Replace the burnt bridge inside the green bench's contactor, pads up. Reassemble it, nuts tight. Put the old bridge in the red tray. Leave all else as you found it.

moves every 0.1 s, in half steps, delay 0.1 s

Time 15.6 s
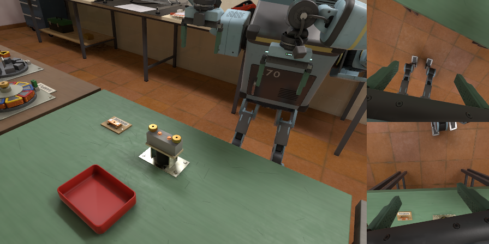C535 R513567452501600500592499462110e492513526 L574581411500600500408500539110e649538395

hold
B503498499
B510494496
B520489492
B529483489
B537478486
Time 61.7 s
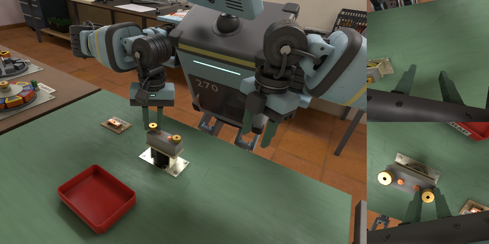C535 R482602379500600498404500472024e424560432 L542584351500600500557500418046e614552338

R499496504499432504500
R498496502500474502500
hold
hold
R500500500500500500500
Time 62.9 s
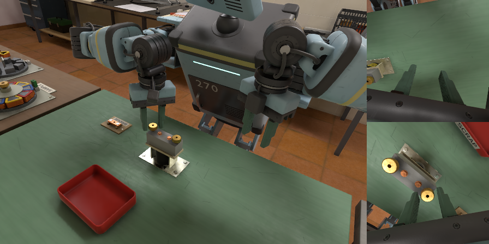C535 R482601380500600498402499483035e424559432 L542584351500600500557500418046e614552338

R500500500500610498500
R500502500498608498500e500490502
R500502500498608498500
R500500500500610498500e501482504
R500502500500610498500
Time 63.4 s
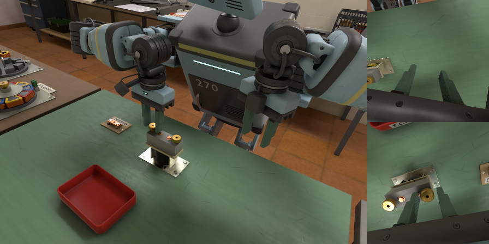C535 R482602380500600498435501576035e424555433 L542584351500600500557500418046e614553338

R500500500500608498500
R500498500500610498500
R500500500500610498500e499482506
R500500500498608498500
R500500500498608498500
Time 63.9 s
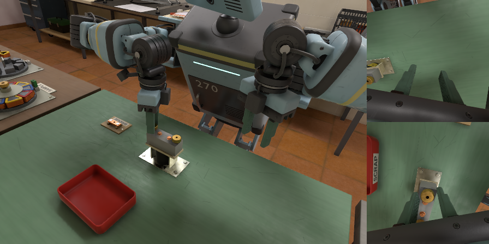C535 R482602380499600498532502595035e425551434 L542584351500600500557500418046e614552338

R500502500500610498500e501484504
R500500500500600498484
R500498500500526500500
R500500500500440500500
R500500500502398500500e498512498
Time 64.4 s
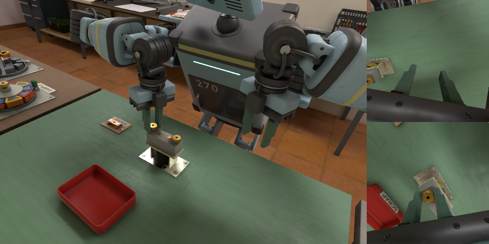C535 R482602380500600498567502574024e425550434 L542584351500600500557500418046e614552338

R500500500502390502500
R500500500500392502492
R500500500500390502500e498512498
R500500500500390502500
R502500500500392502504
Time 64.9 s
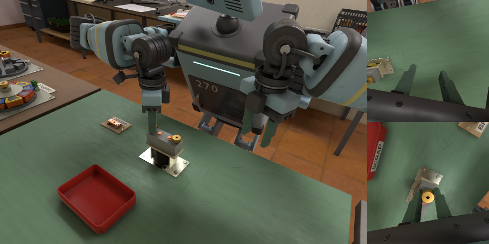C535 R482602380500600498469502595024e424554434 L542584351500600500557500418046e614552338

R502500502500392502500e501512496
R500500502502390502500
R500500502502392502500
R500500502502392502500e501508496
R500498502500390502500
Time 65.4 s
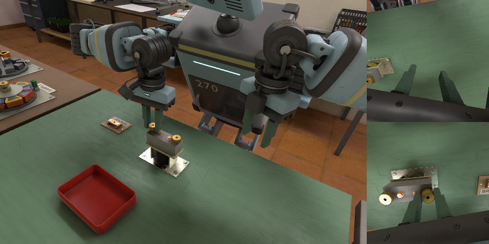C535 R482602380500600498403500522024e425558433 L542584351500600500557500418046e614552338

R500496502500392502500
R499496504502390502500e500506498
R499498504501396504500
R500498500500432502500
R500500498500474500500
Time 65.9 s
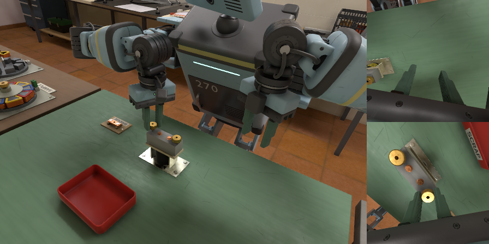C535 R482601380499600498422498437024e425560432 L542584351500600500557500418046e614553338

hold
R500500500
R500498500
R498484500
R494468499500502500500
R480468497500510500500
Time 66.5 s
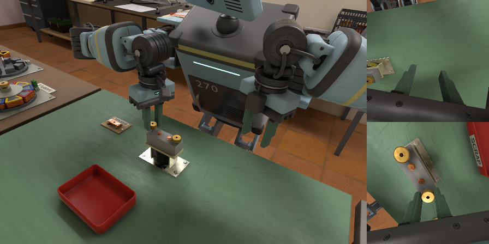C535 R482599380499600498423498436024e425558432 L542584351500600500557500418046e614553338

R465476493500522500500 L498500500500500500494
R455488492500530498500e485488522 L487502506500502500500
R453498491500534498500 L472506512500504500500
R453502491498538500500 L451510521500510500500
R453506491500538500500 L431512529500516500500
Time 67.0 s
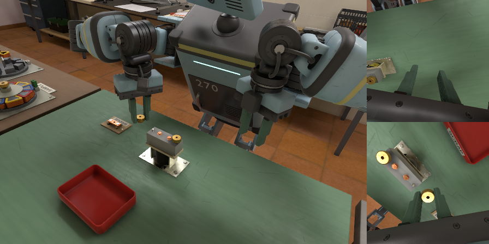C535 R471595378500600499410499456024e421557437 L538585353500600500555500417040e608552336

R455510492500538500500 L414514534500522500500
R457514492500538500500 L408516538500524500500e406492497
R457518492498536500500 L408516538500524500500
R459520492498536500500 L410514536500522502500
R461522492500538500500 L421514533500520502500
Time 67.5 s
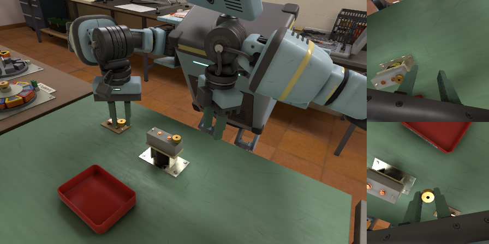C535 R459598375499600498400499491024e418559441 L514589363501600500536500407040e581551336

R461524492500538500500 L438510526500516500500
R461524492500536500500e492506513 L457508518500510500500e456496512
R461524492500538500500e492502513 L470506514500506502500
R461522492498538500500 L483502508
R461522490498536500500 L492502503
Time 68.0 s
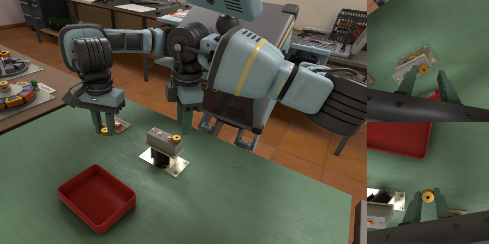C535 R448605373499600499404499528024e415562445 L500591369500600500526500403040e569551339

R461524490500536498500
R461524492500538500500
R461524492500538500500
R461526492500534500500
R467540493498524500500
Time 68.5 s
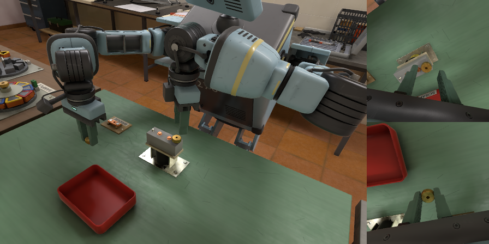C535 R437612371499600499420500559024e414566446 L499592369500600500526500403040e569551339

R475554494498514500500
R486550498
R496534499
R500520500
R500512500e500498500
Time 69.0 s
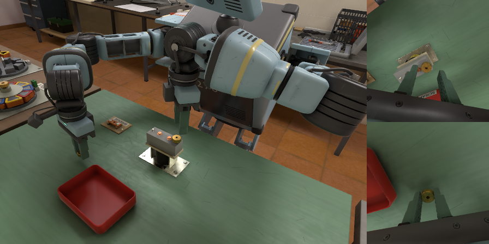C535 R433623370499600498425501567024e414571447 L499592369500600500526500403040e569551339

hold
hold
hold
hold
R500506500 L496506499500514500500
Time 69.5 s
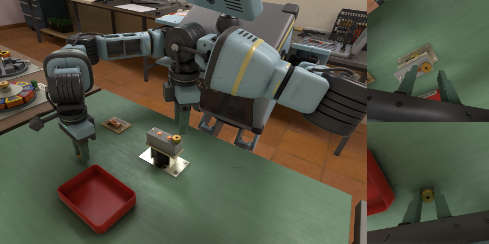C535 R433624370499600498425501566024e414571447 L499592369500600500526500403040e569551339

R500510500 L494512501500528500500
R500510500502500500500 L494514501500534500500
R500506500502500500515 L496514499500534500500
L496514499500536500500
R500502500 L496514499500536500500
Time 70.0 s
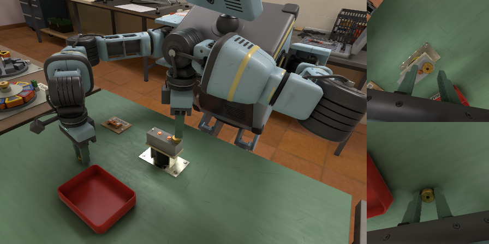C535 R433626370499600499425500566039e414572447 L498595369500600500495500400040e568555338

L496516499500532500500e496510499
L496520499500526500500e496508499
L498522500500516500500e500510498
L500522500
L500518500
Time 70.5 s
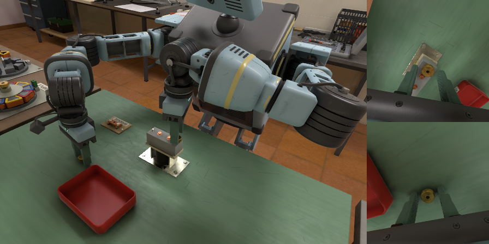C535 R433626370499600499425500566039e414572447 L497601369500600500476500403040e567558338

L500510500
hold
hold
hold
R500484500 L500502500
R502468502 L500502500502502502460
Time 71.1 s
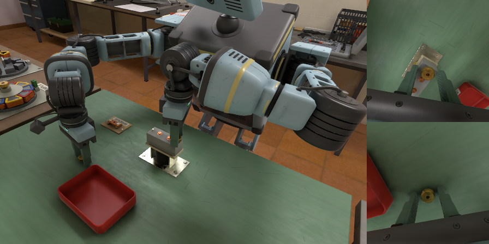C535 R433626370499600499425500566039e414571447 L497602369500600500476500403040e567559338

R505452507500504500500 L500502500
R506444515500510500515 L500500500500498500500
R509454523500520500500 L500500500500492500500
R512468530500530498500 L500500500500478500500
R513476534500534498500 L500500500500444500500
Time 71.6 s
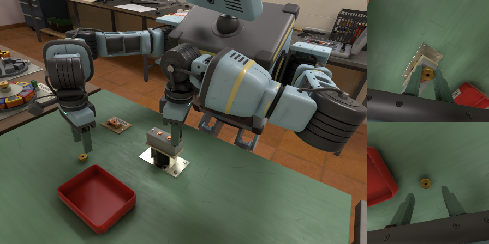C535 R434614374499600499433500575054e412566450 L497602369499600501480501402024e568559338

R513478536500534500500e488486531 L500500500500410498500e500484500
R513478536500536500500e490480527 L500500500500394498500
R513478534500536498500e490490527 L500500500500394498500
R515480534500534498500e493490521 L500500500500394498500
R513480534500534498500 L500500500500392498500
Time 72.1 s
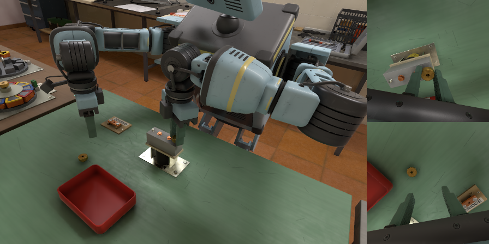C535 R438607384499600498462501593054e409563458 L497602369499600500562501421024e568555338

R513478534500534498500 L500500500500392500500
R515480536500534498500 L500500500500392498500
R515478536500536500500 L500500498500392498500e501480504
R513480536502536500500 L500500498500392498500
R513480534502534498500 L500500498500392498500
